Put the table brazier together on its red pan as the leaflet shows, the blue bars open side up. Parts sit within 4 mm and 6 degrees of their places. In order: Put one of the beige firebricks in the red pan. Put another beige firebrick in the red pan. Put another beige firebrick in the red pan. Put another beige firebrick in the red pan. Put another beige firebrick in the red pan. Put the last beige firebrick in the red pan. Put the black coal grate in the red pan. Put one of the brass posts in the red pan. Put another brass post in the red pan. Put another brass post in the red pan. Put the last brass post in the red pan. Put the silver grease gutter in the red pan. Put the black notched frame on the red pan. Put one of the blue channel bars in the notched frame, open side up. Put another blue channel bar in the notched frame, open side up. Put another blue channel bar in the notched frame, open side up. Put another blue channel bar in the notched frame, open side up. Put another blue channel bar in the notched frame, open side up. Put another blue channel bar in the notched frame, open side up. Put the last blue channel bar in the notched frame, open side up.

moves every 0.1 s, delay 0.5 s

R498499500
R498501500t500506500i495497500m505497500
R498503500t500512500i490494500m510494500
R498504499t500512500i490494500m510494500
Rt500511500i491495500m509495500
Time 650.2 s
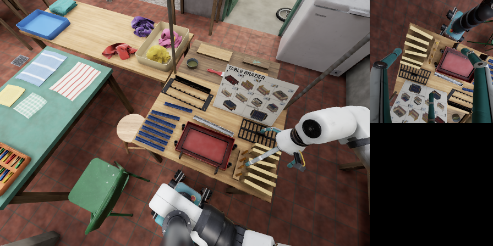C566 R584660285500600500416500554175t500404700i583548700m417548700e613593201

Rt500511500i490495500m510495500
Rt500511500i491495500m509495500
Rt500511500i491495500m509495500
R499499500t500511500i491494500m509494500
Rt500511500i491494500m509494500
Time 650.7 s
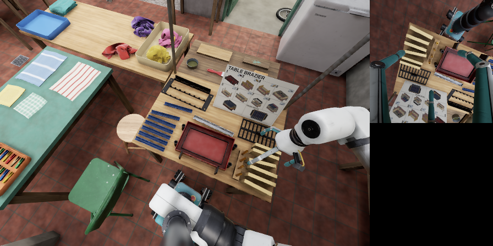C566 R584661285500600500416500554153t500417700i572542700m428542700e614593201

Rt500511500i490494500m510494500
R498499500t500511500i490495500m510495500
R497498500t500511500i490495500m510495500
Rt500512500i490494500m510494500
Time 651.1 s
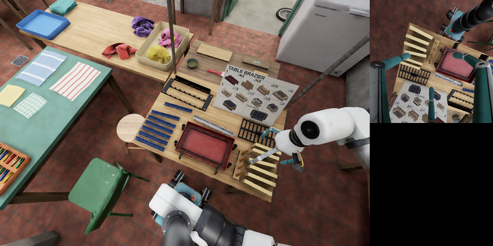C566 R584661284500600500416500554125t500432700i560535700m440535700e614593201

Rt500512500i490494500m510494500
Rt500512500i490494500m510494500
Rt500512500i489494500m511494500
Rt500511500i489494500m511494500
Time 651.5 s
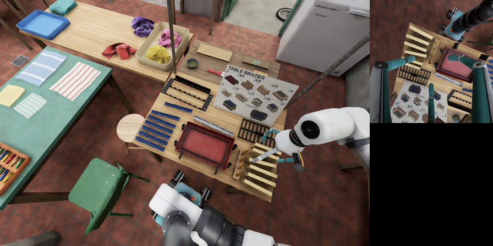C566 R584661285500600500416500554096t500447700i548528700m452528700e614593201

Rt500506500i495497500m505497500
Rt500503500i495497500m505497500 B497500503
Rt500506498i493496498m507496498 B486500513
Rt500501500i498499500m502499500 B470499526
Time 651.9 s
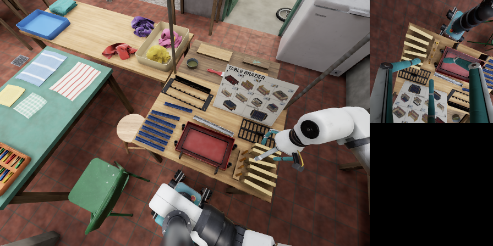C566 R584661285500600500416500554065t500463700i535520700m465520700e614593201

Rt500499500i500499500m500499500 B457499538
Ri502501501m499501501 B449498545
B448498547
B453498543
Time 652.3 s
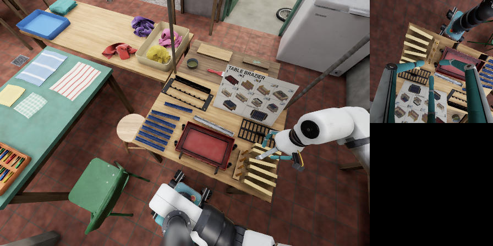C566 R583661284500600500416500554046t500472700i526515700m474515700e613593200

B464499533
B478499519
hold
hold
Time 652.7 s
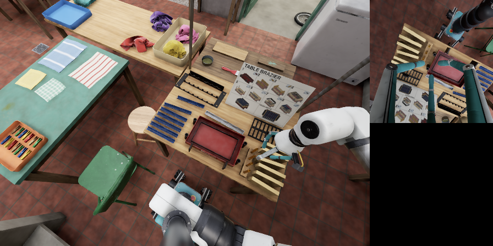C566 R584661284500600500416500554043t500472699i524514700m476514700e613593201

hold
hold
hold
hold
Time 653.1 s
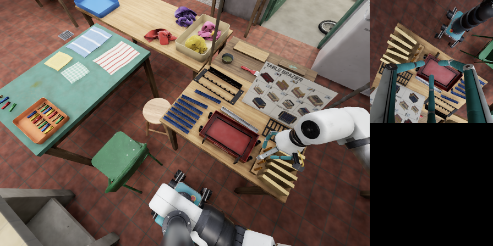C566 R584661285500600500416500554043t500472699i524514700m476514700e615593201

hold
hold
hold
hold
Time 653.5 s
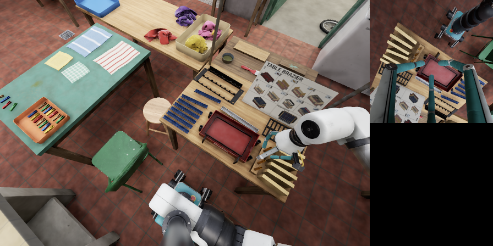C566 R584661285500600500416500554043t500472699i524514700m476514700e613593201

R499499499
R501498498
R504497496501501499500
R508496495e501502488
R511496493501501499500e500502485
R513495491501501499500e499502482
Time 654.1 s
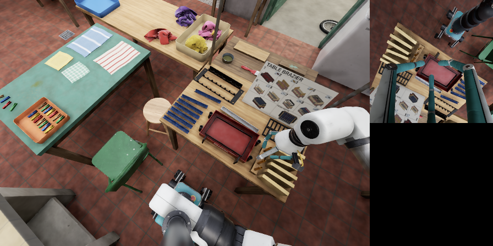C566 R584661285500600500416500554043t500472699i524514700m476514700e613593201

R516494489502502499500e499503479
R518494486502502499500e499504475
R520493484502502499500e499505473
R522493482503502499500e499506471
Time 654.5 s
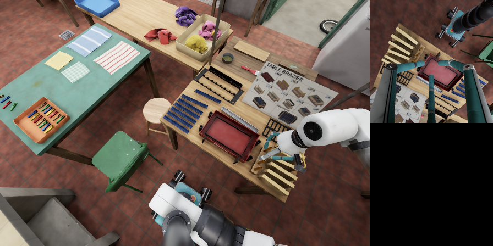C566 R586661283500600501416500554043t500472699i524514700m476514700e613593198

R524494481503502499500e498507468
R525494479503502499500e498509466
R525495476503502499500e498512465
R525495475504501500500e498515463
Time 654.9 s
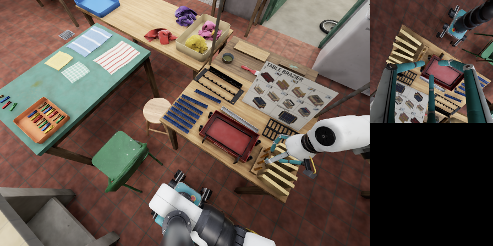C566 R593659279501600503417499556043t500472699i524514700m476514700e613594191

R525497473504501500500e498518462
R525499472504500501500e498520462
R524501472504500501500e499523463
R523503472505499502500e499526463
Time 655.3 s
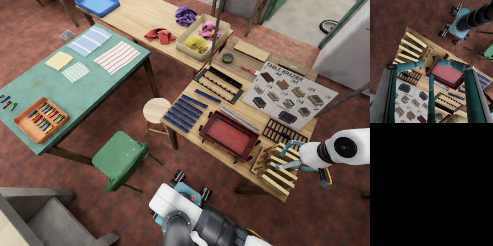C566 R601657273502600506418498558043t500472699i524514700m476514700e612596181

R521506473505498503500e500530464
R519509474505497503500e501533466
R516512476505496504500e503536469
R514514478506494504500e504539472
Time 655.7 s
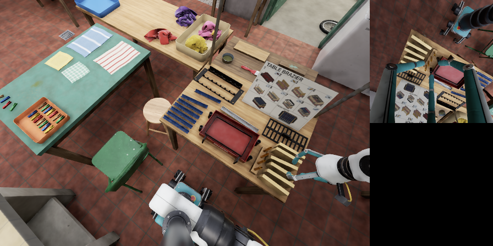C566 R609657265500599511419494558043t500472699i524514700m476514700e610601169

R511516481506493504500e505541475
R508518485506491504500e507543480
R505520490506490504500e508544484
R502521495506488504500
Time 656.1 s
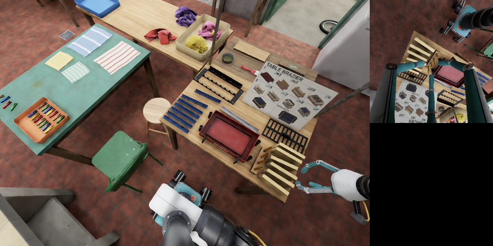C566 R616660257496598518418487555043t500472699i524514700m476514700e610611158

R499522499507487504500e511545495
R496522503506485504500e512542499
R494522508506484503500e513541503
R491520512506482502500e514538508
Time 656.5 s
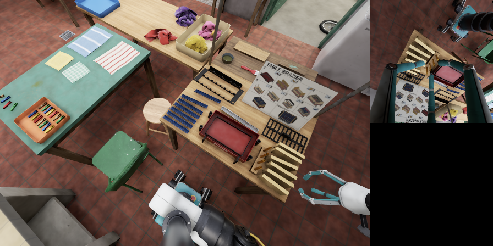C566 R619666252489596524414479546043t500472699i524514700m476514700e612624151

R488519516506481501500e514534511
R486517518506480501500e515529517
R484515521505479500500e515524519
R483513522505478499500e516519522
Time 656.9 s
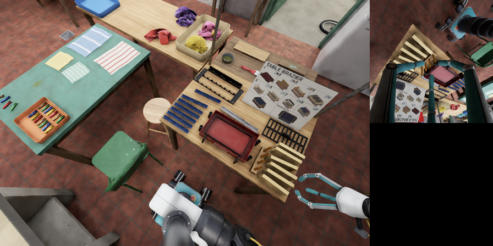C566 R618673253480594529409472530043t500472699i524514700m476514700e616638151

R482512523504478497500e515515524
R481510523504478496500e515512526
R480507523503478496500
R480506522503477495500
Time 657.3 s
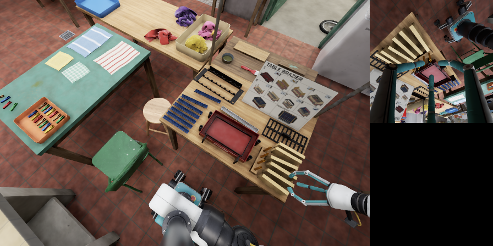C566 R614679258473591530405469508043t500472699i524514700m476514700e621648156

R481505521502478494500e514505531
R482503520501478493500
R483501518501479492500e510486526
R484500517500479491500
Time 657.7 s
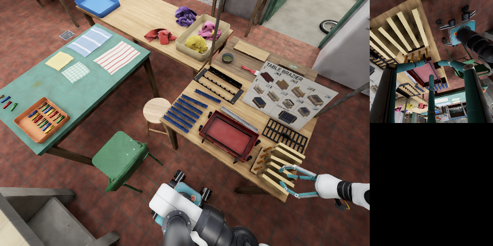C566 R608683265469591527405472483043t500472699i524514700m476514700e626654166

R487499515500480490500
R488498512499481490500
R490498511499483490500e504478518
R492497509498484490500
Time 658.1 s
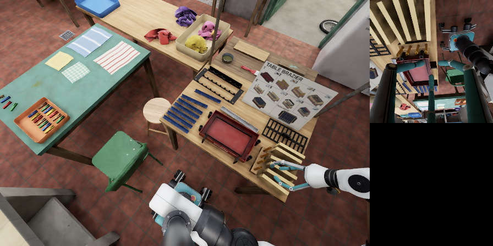C566 R603685271469593520411479460043t500472699i524514700m476514700e631655177

R494496507498485490500
R495497505498486491500
R497497504498488491500
R498496503497489491500
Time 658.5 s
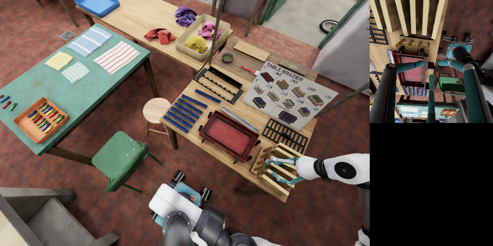C566 R600685275475596513420488442043t500472699i524514700m476514700e633651186

R499495501497490491500
R500495501497491492500e490449492
R501496501498492493500e488446488
R502495499498493494500e488449485
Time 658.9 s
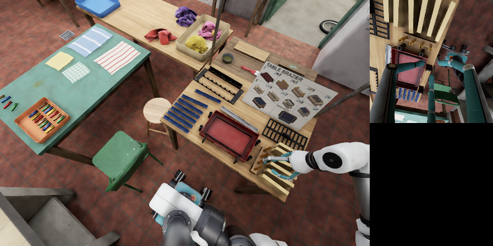C566 R600686277484598508429494430043t500472699i524514700m476514700e635646192

R503494498498495494500e489459488
R504494498498496494500
R502496499498497496500
R501497499499497497500
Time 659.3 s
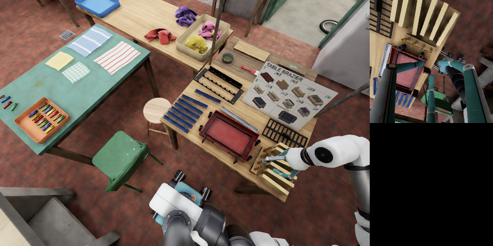C566 R600685278492600503437497423043t500472699i524514700m476514700e634639196

R500498499499498498500e499497498
Re499497497
hold
hold
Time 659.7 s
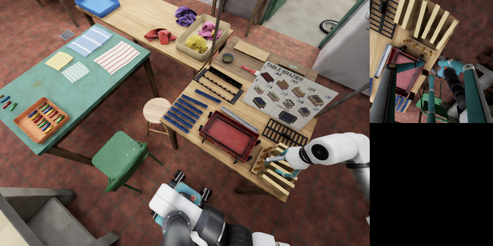C566 R602683277498600501441499419043t500472699i524514700m476514700e631627194

hold
hold
R506506496500500499500i498499500m501499500
R515515492t500506499i491495498m509494498
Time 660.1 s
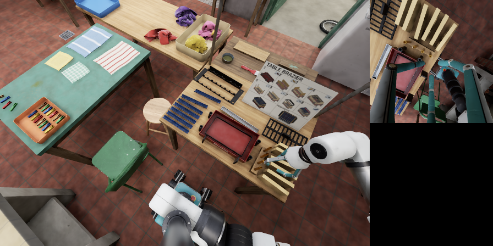C566 R602683277499600500442500418043t500472699i524514700m476514700e631626194

R527527487t500502500i498499500m501499500
R535536483t500506499i493496498m507496498
R539542482t500499501i503502501m496502501
R540545481
R539546482
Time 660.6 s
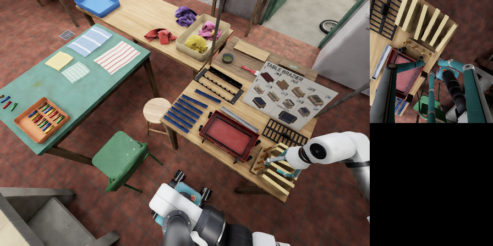C566 R604685276500600500443500418038t500473699i521512699m479512699e631627193

R536547483t500499500
R530545485
R524542488
R517537491
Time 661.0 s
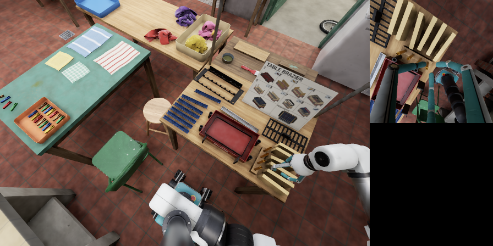C566 R616698271500600500442500418035t500475700i521512699m479512699e632637184

R511531494501500499500
R505521497
hold
hold
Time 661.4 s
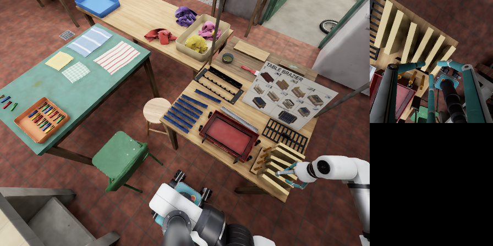C566 R627713266500600500442500418038t500475700i522513700m478513700e631645177

hold
hold
R498505499
R497513499499500500500
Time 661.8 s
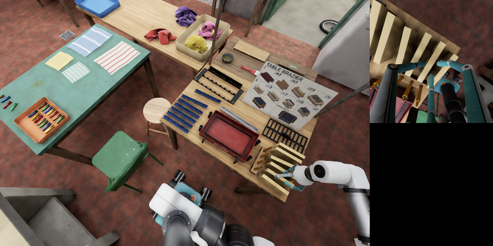C566 R630721264500600500442500418038t500475700i522513700m478513700e630648175

R497521499
R497525500
R498519500500500500500
hold
hold
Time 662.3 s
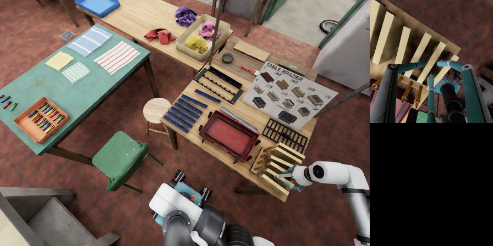C566 R630722264500600501442501418038t500475700i522513700m478513700e630648175

hold
hold
Rt500503500i497498500m503499500
Rt500509500i492496500m508496500
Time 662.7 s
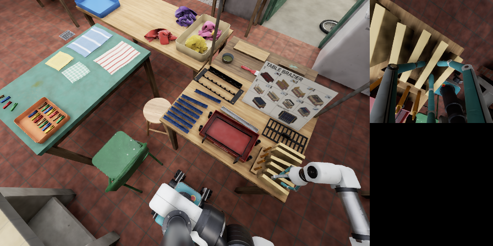C566 R630729264500600500443500418038t500475700i522513700m478513700e630649176

Rt500502499i498499499m502499499
Rt500506498i492495497m508495497
Rt500513495i484490493m516490493
Rt500522493i475485490m525485490
R498497499t500522492i481487491m519487491
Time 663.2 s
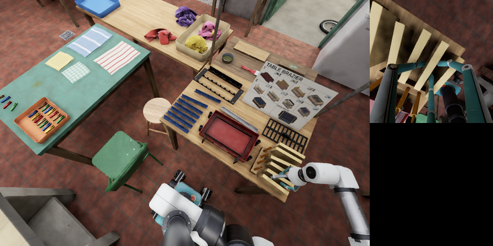C566 R630730264500600500442500418031t500478700i518511700m481511700e631649176

R498487499t500525492i487486494m513486494
R499474500i490485494m510485494
R499456501t500523492i491484494m510484494
R498441500i491482494m510483494
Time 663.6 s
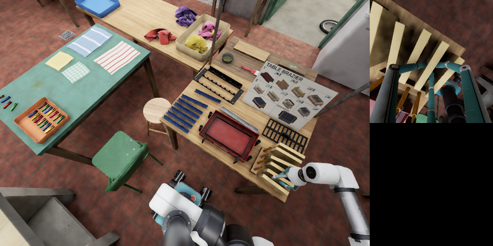C566 R630730264500600500442500418017t500480699i509508697m490508696e630649176

R495430502500497500500e498482502
R490428505500492500500i491482494m508482494e500478506
R479435513500481500500e502475517
R467447520500469500500i492482494m507482494e503474525
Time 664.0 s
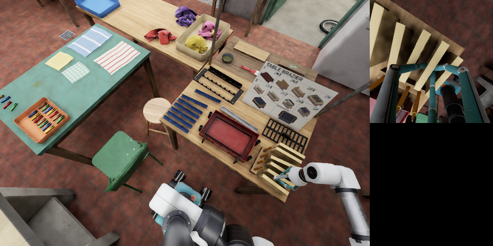C566 R630726264500600500442500418013t500481699i505508696m494508696e630648175

R459462526500461499500i494482494e503473530
R455473529500457499500
R454482530500455500500m506482495
R454487531500454500500i495481495m505482495
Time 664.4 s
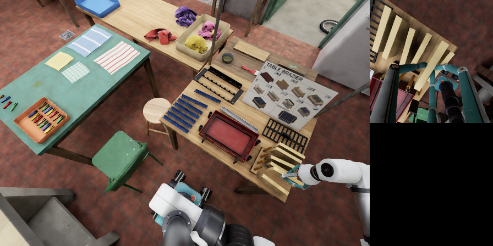C566 R628705265500600500447500415012t500480699i505507696m494507696e630642178

R454491531500454500500
R453494530500455500500i496481495m504482495
R453496530501455500500e498486540
R453498530501455501500i497481495m503482495e497487539
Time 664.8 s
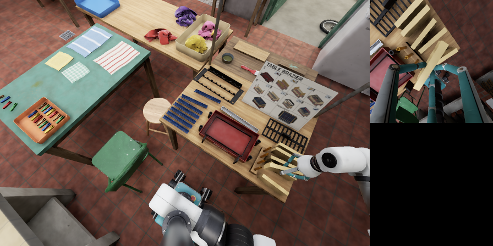C566 R616693273501600500486500401012t500480699i506506696m494506696e631633189

R454500530501455501500e496489540
R454501531501455501500e495492543
R454503531501454501500e494495544
R454503531501454500500e492496546
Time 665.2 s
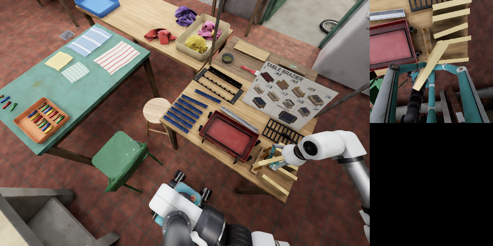C566 R600691284501600500542500409012t500479699i506506697m493505697e631627202

R454506530500454500500e491499547
R454506530500455500500e489501548
R453508530500455501500e487503548
R453509531500455501500e486505547
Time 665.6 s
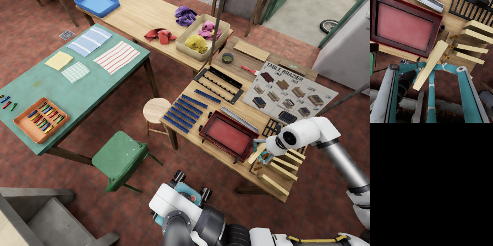C566 R588692293500600501577500436012t500478699i506505697m493505696e630623217

R454511531501455501500e482506548
R454513530500454501500
R454515530500454501500
R454518530500455501500
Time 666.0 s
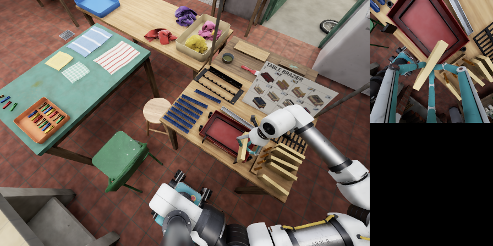C566 R574695303500600500598500483012t500478699i506505697m493505696e626622234

R456521529501457501500t500526490i498482495
R460524526501461501500e478518540
R468525520501469500500e482516530
R477525514500478500500e486515523
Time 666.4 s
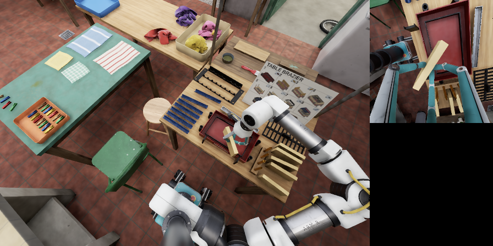C566 R559699313499600499594501533012t500478699i506505697m493505696e619624251

R486518508500487500500e492510513
Re498507505
hold
hold
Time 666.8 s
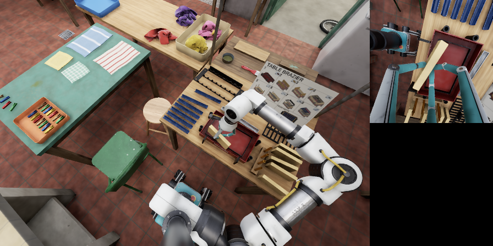C566 R546706322498600499569502572012t500478699i506505697m493505696e612630265

hold
hold
R500502500500500501500
R502506501
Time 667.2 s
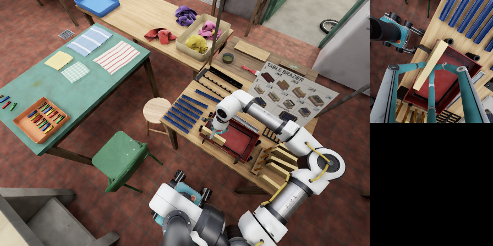C566 R542712325499600499558502582012t500478699i506505697m493505696e610632268

R502511500
R500513499
R498513498
R497517497
